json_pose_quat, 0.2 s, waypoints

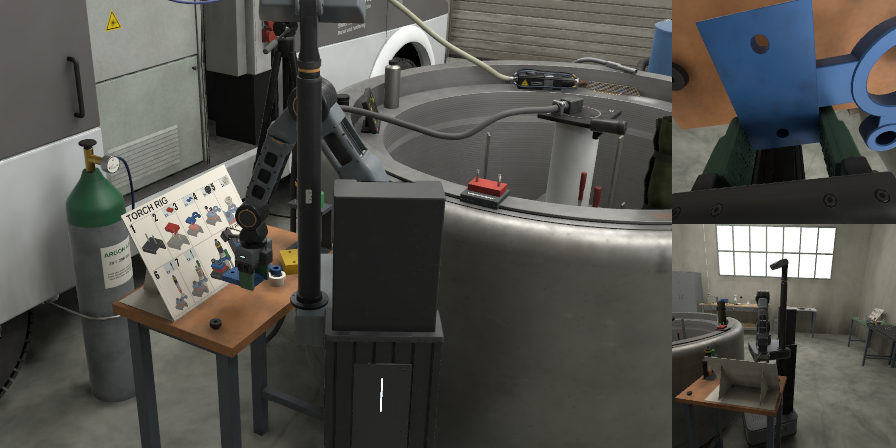R 141 316 914, -1 0 -100, 88 -48 -1, 56. Base. Camera -1694 105 1949, 90 0 -43, 1 -100 1
{"arm": {"position": [0.141, 0.316, 0.914], "rotation": [0.002, -0.860, -0.510, 0.002], "gripper": 0.056}, "base": [0.000, 0.000, 0.000]}

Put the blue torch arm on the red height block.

{"arm": {"position": [0.170, 0.285, 0.950], "rotation": [0.000, -0.860, -0.510, 0.001], "gripper": 0.046}}
